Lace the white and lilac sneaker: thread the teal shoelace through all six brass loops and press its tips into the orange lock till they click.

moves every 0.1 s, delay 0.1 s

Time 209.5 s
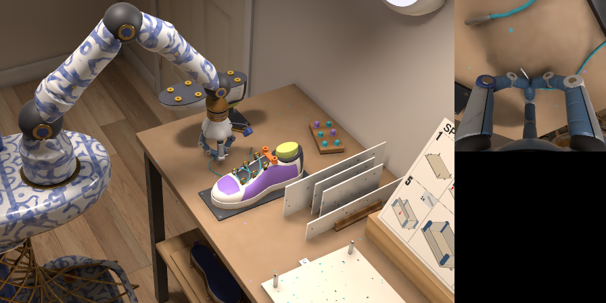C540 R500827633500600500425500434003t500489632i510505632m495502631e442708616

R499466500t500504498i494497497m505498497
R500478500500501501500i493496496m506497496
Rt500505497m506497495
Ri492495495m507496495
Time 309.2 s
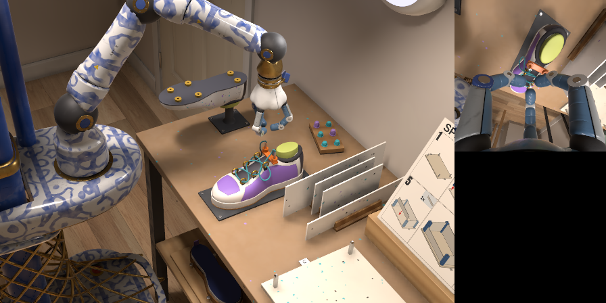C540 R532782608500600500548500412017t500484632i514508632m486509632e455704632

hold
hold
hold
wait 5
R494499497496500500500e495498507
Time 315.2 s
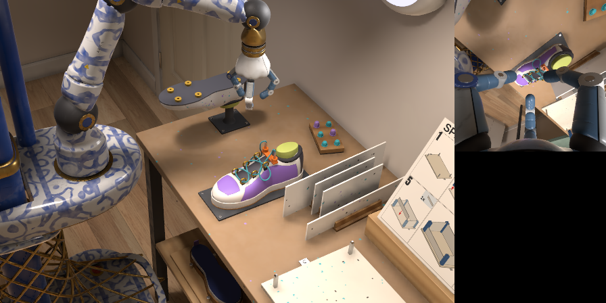C540 R523768617500600501575500433045t500469634i526515633m474515633e441695628

R518515473500531500500i489494500m511494500
R518514474500531500500t500502500i490494500m510494500
R517515476500528499500t500505500i495497500m505497500
R515517479499525499500t500508500i496498500m503498500
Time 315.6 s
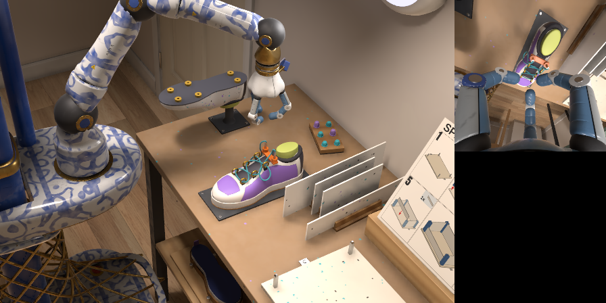C540 R531774606500600501538501408025t500473633i515509633m485509633e452702629

R511518483500521499500t500505500i499499499m501499499
R510518486500517500500t500504497i492495495m508496495e516514503
R507519490500512500500t500501500i499499500m501500500
R505519494500509500500t500505501
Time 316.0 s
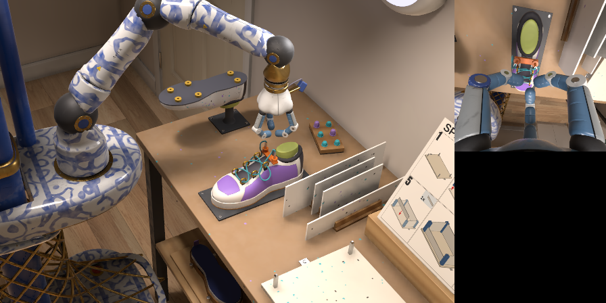C540 R536782600500600501511501401014t500480632i511506631m489506631e460707630

R503517495500507499500t500504501i503502502
R503513496500506499500t500504498i497498497m503498497
R502507498t500502500i501501500m499500500
R501502499
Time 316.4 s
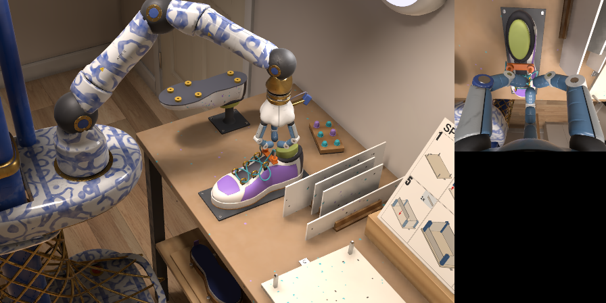C540 R537788598500600501501501400011t500485632i511506631m489507631e464711630

Rt500500501
hold
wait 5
R500505500
R500511500
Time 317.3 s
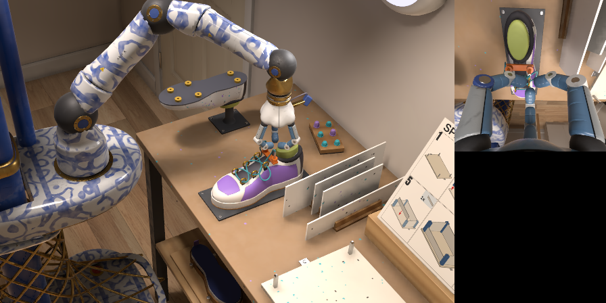C540 R537788598500600501501501400014t500485632i513508632m487507632e464711630

R500515501
R500515501
R500512501
R499509500
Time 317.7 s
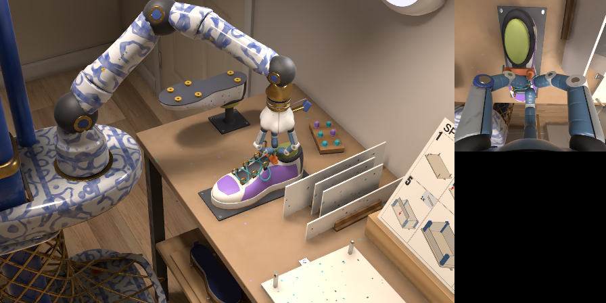C540 R537794598500600501501501400014t500485632i513508632m487507632e465712631

R500505500
hold
hold
Rt500503500i498499500m502499500
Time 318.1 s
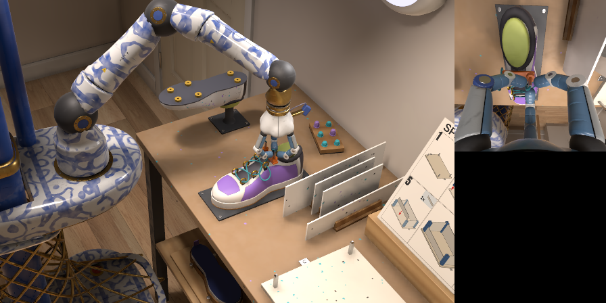C540 R537796598500600501501501400014t500485632i513508632m487507632e466713631

Rt500505500i496497500m504498500
hold
Rt500505500i496497500m504498500
Rt500504500i496498500m504498500
Rt500505500i496498500m504497500
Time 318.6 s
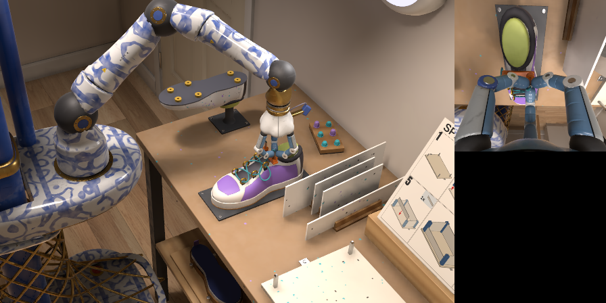C540 R537796598500600501501501400005t500490633i509505633m491506632e466713631

Rt500502499i497498498m503498498
Rt500508494i489494492m510493492
Rt500513490i483490485m517490485
Rt500514489i482490484m518489484
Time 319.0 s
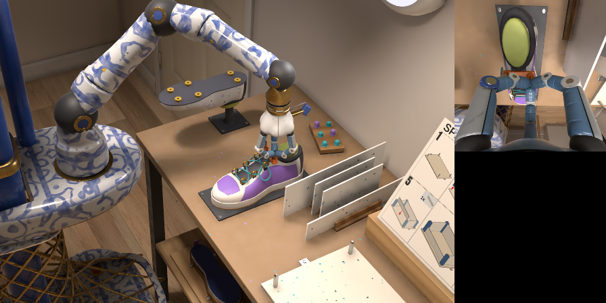C540 R537796598500600501501501400002t500492633i508504633m492505633e466713631

hold
hold
R499498499
R499497499
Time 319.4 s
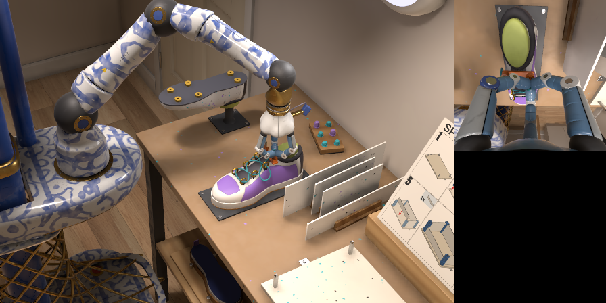C540 R537796598500600501501501400000t500492632i507504632m493505632e466713631

R499495499
R500493500
R500493500
R500494500
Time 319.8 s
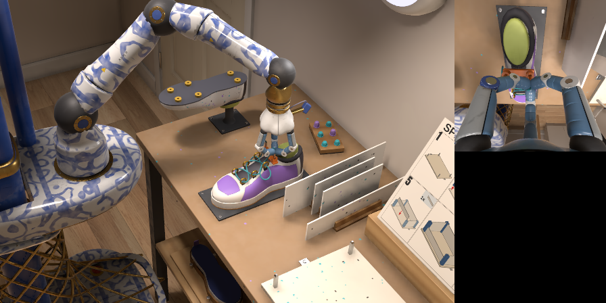C540 R537794598501600501501501400000t500492632i507504632m493505633e465712631

hold
hold
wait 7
R501500501
R502501501
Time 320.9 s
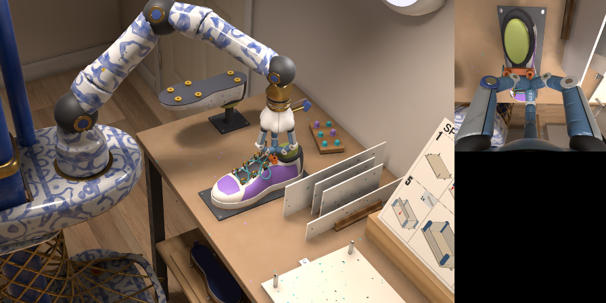C540 R537793598500600501501501400000t500492632i507504632m493505633e465712631

R502502501
R501502500
R500502500
R500503500
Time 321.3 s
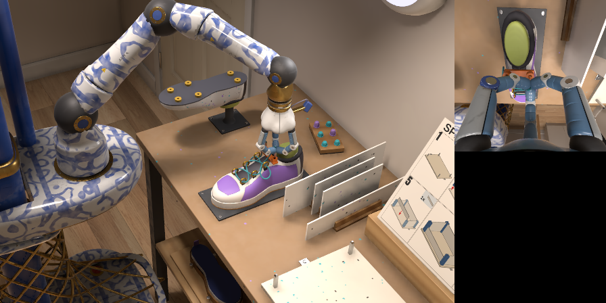C540 R538794598500600501501501400000t500492632i507504632m493505633e465713631

R500503500
R500502500
R500501500
R500501500
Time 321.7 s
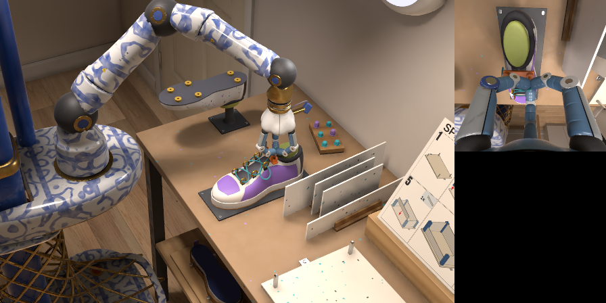C540 R538795598500600501501501400000t500492632i507504632m493505632e466713631

hold
hold
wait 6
R499501500
R499502499
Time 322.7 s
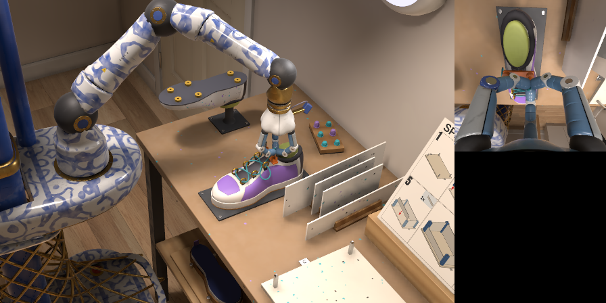C540 R538795598500600501501501400000t500492632i507504632m493505632e466713631

R499502499
R499501499
R499501499
R499500500
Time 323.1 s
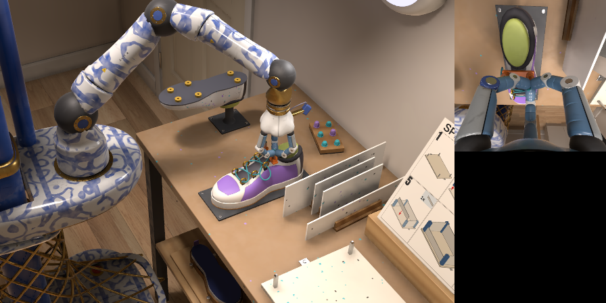C540 R537796598500600501501501400000t500492632i507504632m493505633e466713631

R499500500
hold
hold
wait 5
R499501499t500517486i479488479m521487479
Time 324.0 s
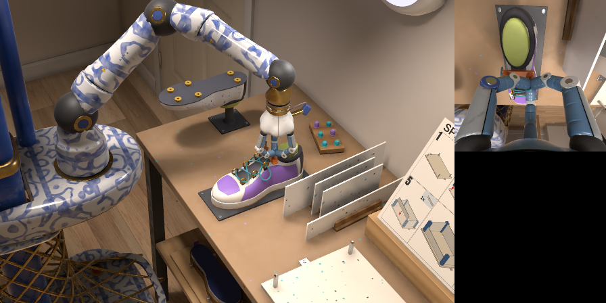C540 R537796598501600501501501400000t500492632i507504632m493505633e465713631

R499502499t500518485i478487477m522487477
R499503500
R499503500
hold
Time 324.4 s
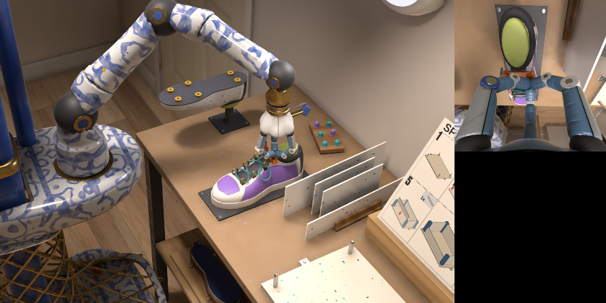C540 R537796598501600501501501400000t500493632i507504632m493505632e466713631

R499502499
hold
hold
R499504499
R499505499
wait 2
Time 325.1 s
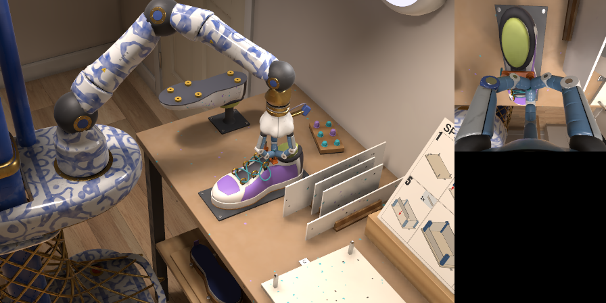C540 R537797598501600501501501400000t500493632i507504632m493505632e466713631

R499505499
R499506499
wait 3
R499507499
hold
hold
R499508499
hold
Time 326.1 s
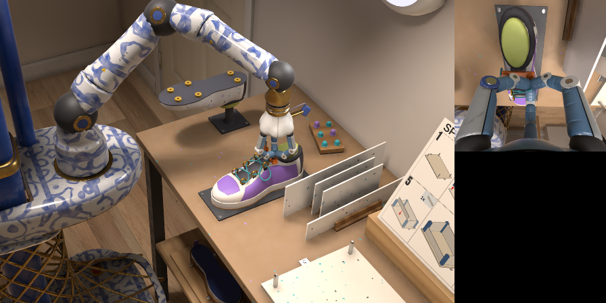C540 R537797598501600501501501400001t500492632i507504632m493505632e466713631

hold
hold
R499508500
hold
R499509499
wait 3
R499510500
hold
hold
R499508499
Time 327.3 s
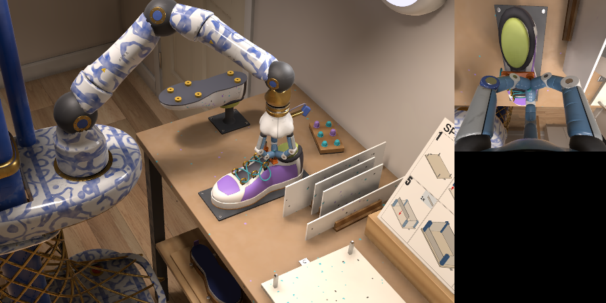C540 R537797598501600501501501400001t500493632i507504632m493505632e466713631

R499506499
R499504500
R499503500i478487478m522486478
Rt500512490i483490485m516490485
R499503499t500501497i496498495m504497495
Rt500493500i506503500m495502500
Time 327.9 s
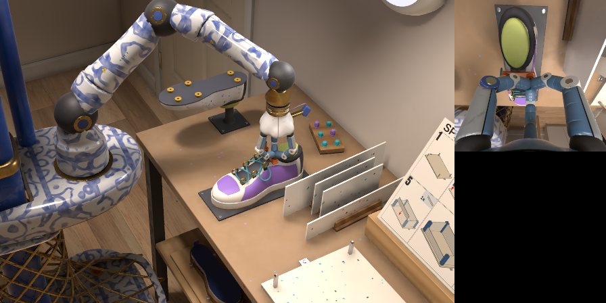C540 R537797598501600501501501400000t500492632i507504632m493505632e466713631

Rt500491501i507505501m493504501
Rt500491502i508505502m493504502
Rt500495501i505503501
Rt500499500i501501500m499501500
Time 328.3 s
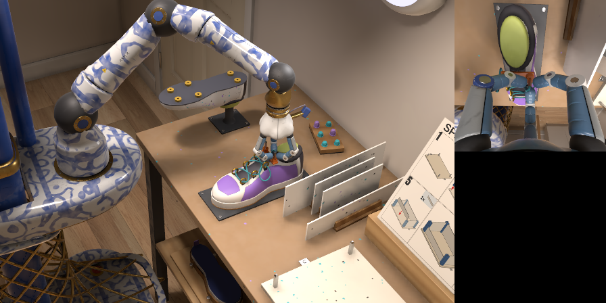C540 R537798598500600501501501400015t500484633i513507632m487508633e466713631

R500498500t500501500
R500491500t500502500
R500483500
R500478500
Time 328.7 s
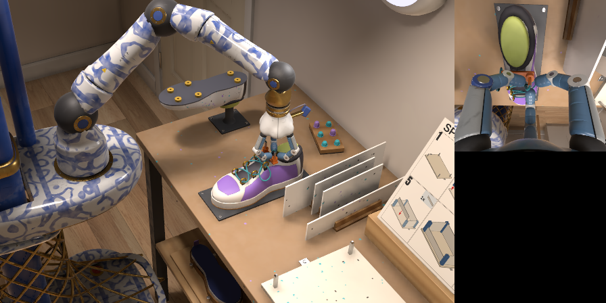C540 R537796598500600501501501400017t500483633i514509632m486509633e465713631

R500479500
R500487500
hold
R500500500
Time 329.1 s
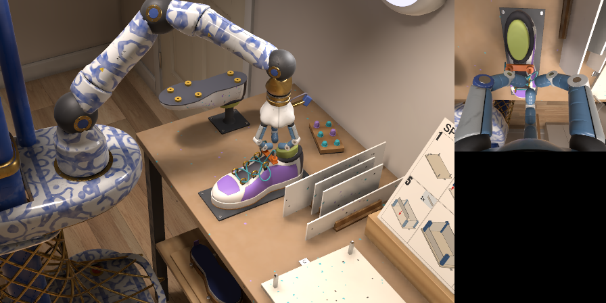C540 R537788598501600501501501400017t500484633i514508632m486509633e464710630

hold
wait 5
R498491500500499500500t500494500i505502500m495502500
R495481500500497500500t500488500i510505500m490505500
R490474505500491500500t500484501i514508502m486508501
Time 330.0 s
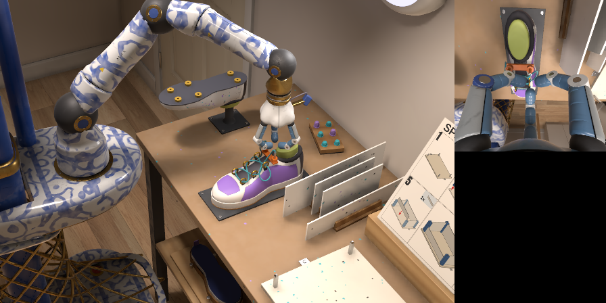C540 R537787598500600501501501400018t500483633i515509632m485509633e463710630

R487473512500484500500t500485505i516509508m484509508e482486503
R483474521499475500500t500483513i514509513m488507511
R480477527499468500500t500488511i510506510m490506510
R479479533500462501500i506503506m494503506
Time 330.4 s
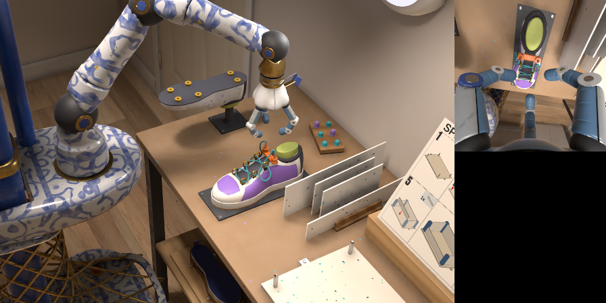C540 R532776602501600500523500403056t500464638i532518639m469518639e455704630

R479480535500459501500t500497502i502501502m497502503
R479482536500459501500
R479483534500461500500t500500499
R482485529500467500500t500501499
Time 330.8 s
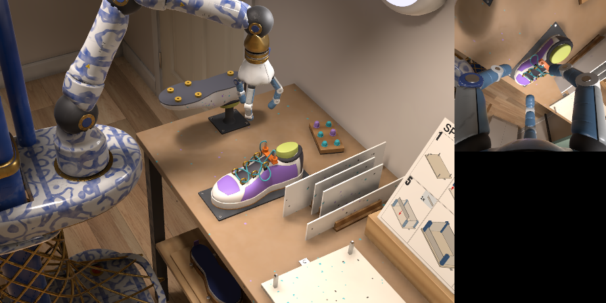C540 R523768616501600500572500431071t500456646i537521645m463521645e442696629

R486488522500474501500t500501500
R493493513500485501500
hold
hold
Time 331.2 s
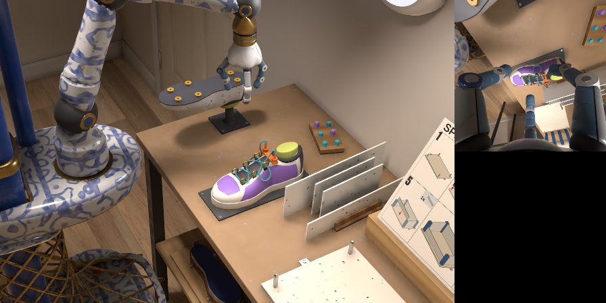C540 R516763625501600500593499463070t500457645i537522646m463522646e435692626

hold
hold
hold
hold
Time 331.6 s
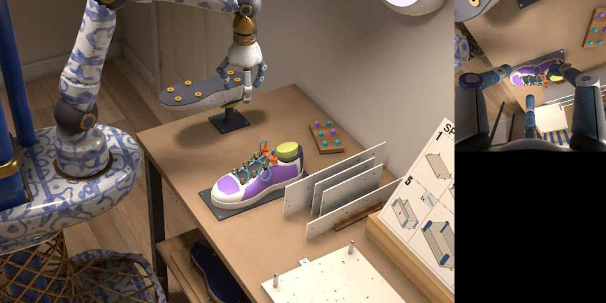C540 R516763626501600500593500463070t500457646i537522646m463522646e435693626

hold
hold
hold
hold
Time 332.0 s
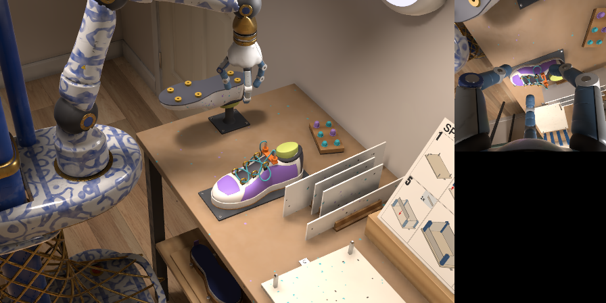C540 R516763626500600500593500463070t500457646i537522646m463522646e435693626

hold
hold
hold
hold
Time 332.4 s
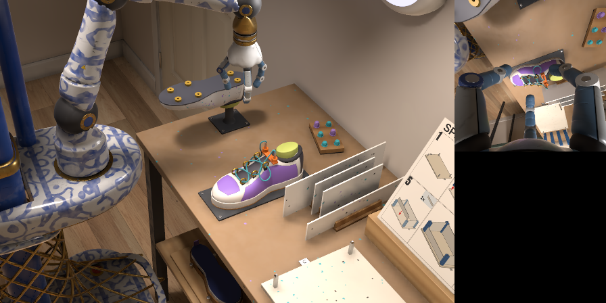C540 R516763626500600500593500463070t500457646i537522646m463522646e435693626

done
